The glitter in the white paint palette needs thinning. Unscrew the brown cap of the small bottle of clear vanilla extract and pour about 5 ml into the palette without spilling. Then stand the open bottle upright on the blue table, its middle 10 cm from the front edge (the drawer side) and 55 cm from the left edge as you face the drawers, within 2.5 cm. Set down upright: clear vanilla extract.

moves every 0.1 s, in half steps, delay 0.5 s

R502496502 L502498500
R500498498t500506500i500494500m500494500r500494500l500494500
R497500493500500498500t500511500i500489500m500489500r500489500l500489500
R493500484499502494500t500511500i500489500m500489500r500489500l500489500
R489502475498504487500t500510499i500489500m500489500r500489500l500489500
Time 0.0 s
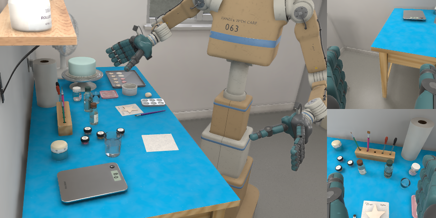C525 R458617631426552458451500587156t500404681i543593684m514593684r486593684l457593684e506590741 L620654510426540446442502581156t500597680i543407683m514407683r486407683l457407683e705620620

R483504464498508481500t500509499i500489500m500489500r500489500l500489500
R478504459498510477500t500509499i500489499m500489499r500489499l500489499
R478504457499510473500t500510499i500490499m500490499r500490499l500490499
R479502461500512471500t500510500i500489500m500489500r500489500l500489500
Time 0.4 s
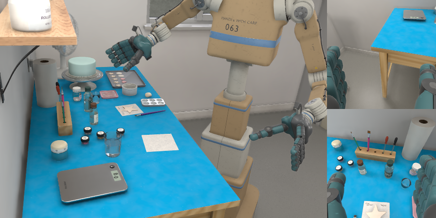C525 R457618629426553458451501587145t500413681i543583684m514583684r486583684l457583684e505591739 L620654510426540446442502581156t500597680i543407683m514407683r486407683l457407683e705620620

R481500463500512471500t500511500i500488500m500488500r500488500l500488500
R482498466501512474500t500511500i500488500m500488500r500488500l500488500 L504496503
R484498468501514474500t500511500i500488500m500488500r500488500l500488500
R484500468502514472500t500511500i500488500m500488500r500488500l500488500
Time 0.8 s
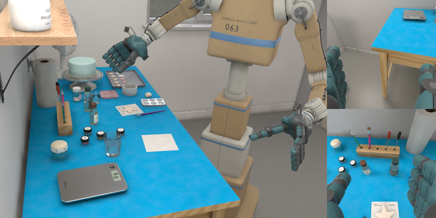C525 R452620621433564462458510590121t500423681i543570683m514570683r486570683l457570683e497592726 L620654510426540446442502581156t500597680i543407683m514407683r486407683l457407683e705620620

R484500468501516474500t500511500i500488500m500488500r500488500l500488500
R484500468503516474500t500511500i500488500m500488500r500488500l500488500
R486500471503516474500t500511500i500489500m500489500r500489500l500489500
R484500470503516476500t500511500i500495500m500495500r500495500l500495500
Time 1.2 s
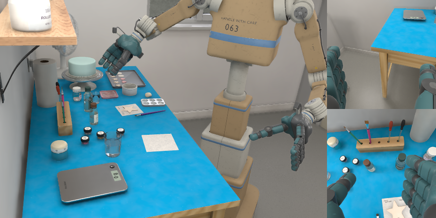C525 R448621613445577469471517594096t500434681i543556684m514556684r486556684l457556684e490592712 L620654510426540446442502581156t500597680i543407683m514407683r486407683l457407683e705620620

R484502468505516476500t500512500i500496500m500496500r500496500l500496500
R484502468507516477500t500502500
R484502468507518477500t500509498i500494499m500494499r500494499l500494499
R484504468507518477500t500504500i500499500m500499500r500499500l500499500
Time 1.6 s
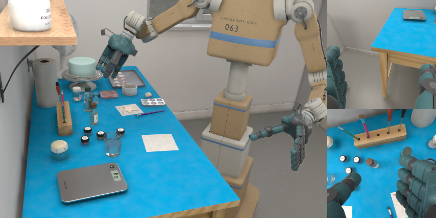C525 R444622606459588477486519597071t500446681i543542684m514542684r486542684l457542684e486592697 L620654510426540446442502581156t500597680i543407683m514407683r486407683l457407683e705620620

R484508466507518477500t500501500
R482510466508520479500t500508499i500498500m500498500r500498500l500498500
R481514463508520479500t500502500i500501500m500501500r500501500l500501500
R483520462508518481500t500502500
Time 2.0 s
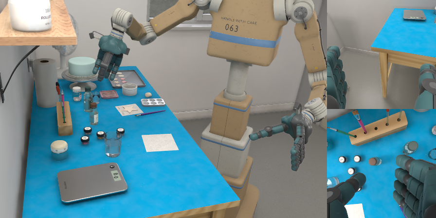C525 R439624599473595485502516599058t500454681i543538684m514538684r486538684l457538684e484590681 L620654510426540446442502581156t500597680i543407683m514407683r486407683l457407683e705620620

R486526469509516486500
R490528480508512489500
R496524491504508493500
R498516500500504498500
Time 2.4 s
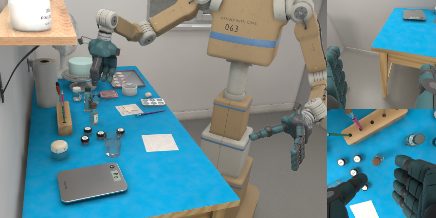C525 R435627591490599494518508598052t500459680i543536683m514536683r486536683l457536683e484585662 L620654510426540446442502581156t500597680i543407683m514407683r486407683l457407683e705620620

R502508502
R504500503500500502500
R504498503
hold
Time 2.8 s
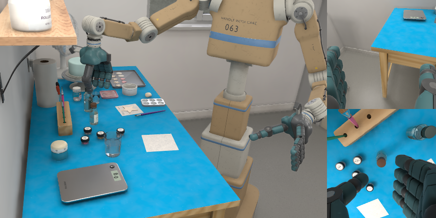C525 R433634585500600500528500596053t500459680i543538683m514538683r486538683l457538683e486578648 L620654510426540446442502581156t500597680i543407683m514407683r486407683l457407683e705620621

hold
hold
R504494503
R505492505
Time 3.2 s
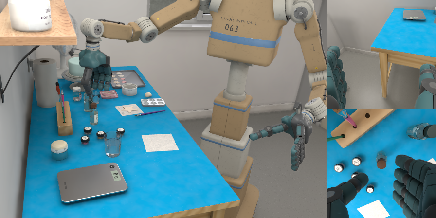C525 R432636585500600500529500596053t500459680i543538683m514538683r486538683l457538683e486578648 L620654510426540446442502581156t500597680i543407683m514407683r486407683l457407683e705620621

R505492505
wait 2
R502506502t500502500i500497500m500497500r500497500l500497500
R500522502t500505500i500495500m500495500r500495500l500495500
R496546501i500495500m500495500r500495500l500495500
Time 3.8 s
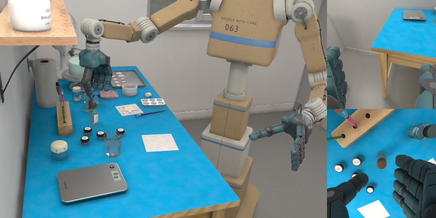C525 R433635586500600500528500596053t500459680i543538683m514538683r486538683l457538683e486579649 L620654510426540446442502581156t500597680i543407683m514407683r486407683l457407683e705620621

R494562501t500505500
R496562501t500505499i500498500m500498500r500498500l500498500
R502552502t500502500i500498500m500498500r500498500l500498500
R503538505t500504500i500495500m500495500r500495500l500495500
